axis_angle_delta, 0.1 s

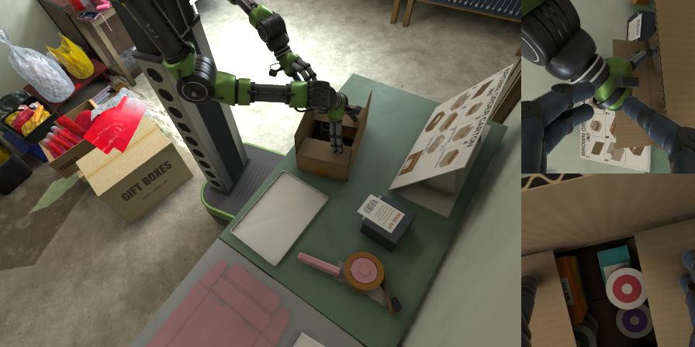R 518 14 110, 34 -5 -94, -7 -100 2, 126, tips 0 -75 146, 12 74 146, -12 74 147. L 374 55 250, 85 -50 -19, -17 10 -98, 25, tips 0 22 146, 12 -20 147, -12 -20 147. Base. Camera 698 -684 1007, -36 41 -84, 88 44 -16

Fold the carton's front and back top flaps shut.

right position: -0.1 -0.2 -0.3; rotation: -0.07 1.00 -0.03 0.3; thumb: 0.0 0.0 0.0; index: 0.0 0.0 0.0; middle: 0.0 0.2 -0.1
left position: 1.0 0.4 -1.9; rotation: -0.02 0.05 1.00 1.0; gripper: 2.5; thumb: 0.0 0.1 0.0; index: 0.0 0.0 0.0; middle: 0.0 0.1 0.0
base: 0.0 0.0 0.0
